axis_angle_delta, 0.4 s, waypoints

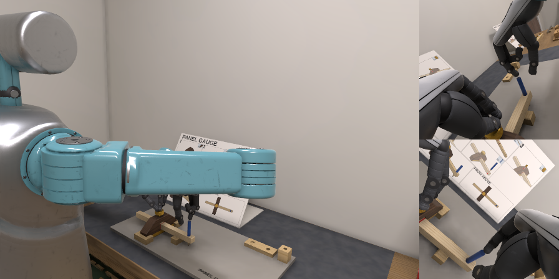R 431 -148 119, 1 0 -100, 100 0 1, 12, tips 15 28 124, 15 66 125, 6 44 74. L 440 -20 110, 0 -46 -89, -71 63 -33, 0, tips 14 -42 123, 22 -51 125, 4 -49 124. Base. Camera -184 -694 553, 77 59 -23, 61 -79 4

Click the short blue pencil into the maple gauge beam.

right position: 0.0 0.1 -0.8; rotation: 0.72 0.64 0.27 0.1; gripper: 1.2; thumb: 0.0 0.1 0.0; index: 0.0 -0.1 0.0; middle: 0.0 0.0 0.0
left position: 0.0 0.0 -0.5; rotation: 0.45 0.89 0.09 0.6; thumb: 0.0 0.0 -0.1; index: -0.1 0.2 0.0; middle: 0.0 0.0 0.1
base: 0.0 -0.1 0.0
